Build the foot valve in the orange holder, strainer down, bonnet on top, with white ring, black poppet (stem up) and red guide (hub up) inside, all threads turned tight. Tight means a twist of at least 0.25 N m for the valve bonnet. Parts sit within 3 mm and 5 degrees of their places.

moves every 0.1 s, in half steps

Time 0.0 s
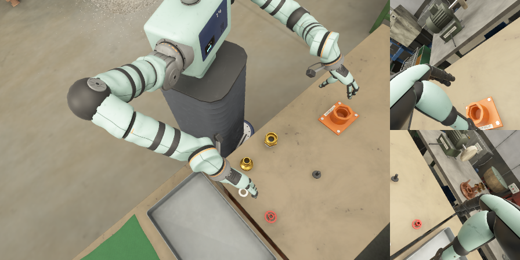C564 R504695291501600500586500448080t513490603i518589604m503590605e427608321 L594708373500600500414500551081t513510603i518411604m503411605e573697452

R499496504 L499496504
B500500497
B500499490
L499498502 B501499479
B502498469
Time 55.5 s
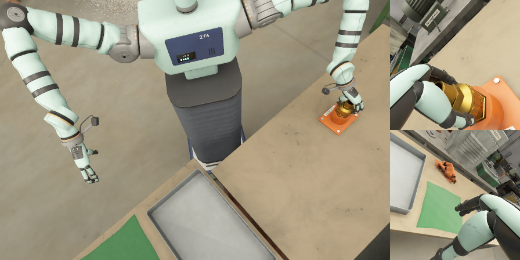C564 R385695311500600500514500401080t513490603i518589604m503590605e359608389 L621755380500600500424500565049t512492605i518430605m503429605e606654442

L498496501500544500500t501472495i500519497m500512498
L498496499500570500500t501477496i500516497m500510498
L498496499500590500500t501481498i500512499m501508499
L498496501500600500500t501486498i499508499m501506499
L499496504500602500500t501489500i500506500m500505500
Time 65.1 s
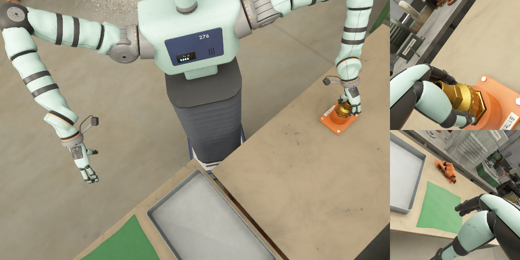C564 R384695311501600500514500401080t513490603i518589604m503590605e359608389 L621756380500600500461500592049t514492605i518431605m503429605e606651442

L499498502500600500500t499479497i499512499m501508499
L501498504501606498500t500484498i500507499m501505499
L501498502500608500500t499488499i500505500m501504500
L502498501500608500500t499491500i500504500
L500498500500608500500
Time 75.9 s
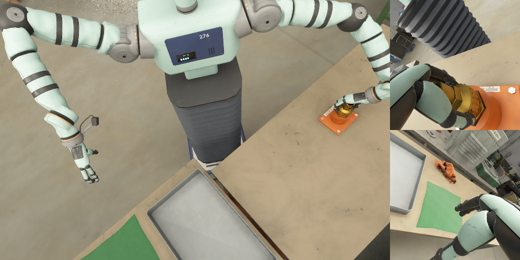C564 R385695311500600500514500401080t513490603i518589604m503590605e359608389 L621757381500600500597500476049t514492605i518431605m503430605e607675423

L499496496500608500500t499474496i499515498
L499496496502606501500t499476496i499514498m501509499
L497496495502596501500t498478497i499513499
L497496497500578500500t498481498i499511499m501508499
L495496496500550500500t499491499i499505499m500504499
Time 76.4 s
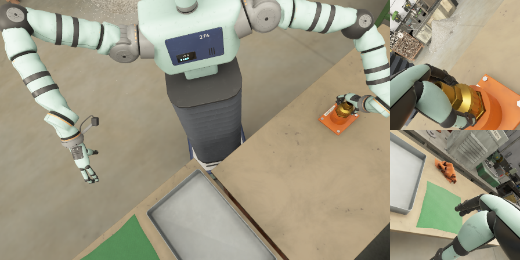C564 R385695311500600500514500401080t513490603i518589604m503590605e359608389 L622757381500600500547500412050t514493605i519431606m503430606e607671412

L494496498500522500500t500499500i499500500m499500500
L496496499500490500500t500501500i500499500m500499500
L496496499500460500500t499501500i500499500m500498500
L496496501498434499500t499502500i500499500m500498500
L496496501498414499500t500503500i500498500m500497500
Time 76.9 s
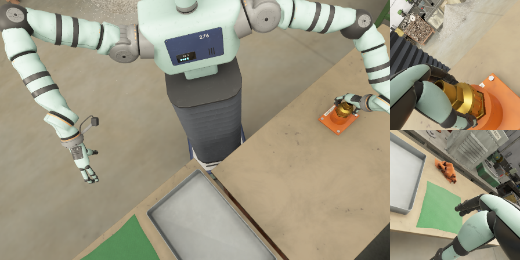C564 R384695311501600500514500401080t513490603i518589604m503590605e359609389 L621757380500600500572500431055t514495605i519427605m503427606e607672413

L498498501500402500500t499505500i499495500m500496500e496520541
L497498503500398500500t499503500
L499498504498398499500i499497500
L499496504498398499500t499500500m501499500
L497496503498398499500i500501500
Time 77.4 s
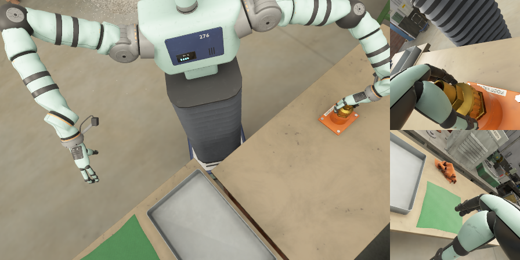C564 R385695311501600500514500401080t513490603i518589604m503590605e359609389 L621757381501600501598499521063t513499605i518423605m503423606e606675427

L496496501498398499500
L496496499498398499500
L498496499498398499500
L498496499496398499500
L498496499496398499500
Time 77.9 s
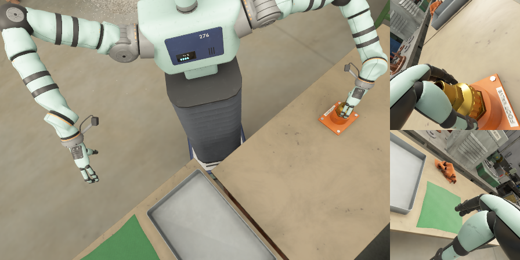C564 R385695311501600500514500401080t513490603i518589604m503590605e359609389 L621757380500600501537499593062t513498605i518424605m504423606e604669448

L498498499498400499500
L493498494498402499500
L490498491496406501500
L497496497496408499500
L507494504501414496500
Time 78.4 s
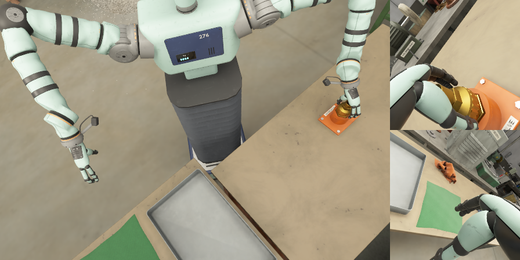C564 R384695310500600500514500401080t513490603i518589604m503590605e359608389 L621757379499600498449501586063t513499605i518424605m504423606e607650437

L504496507505426497500
L498498508502444499500t500497500i500504500m500504500
L498498506502472499500t500496500i500505500m500505500
Lt500496500
L498498499500500500500t500496500i500505500m500505500
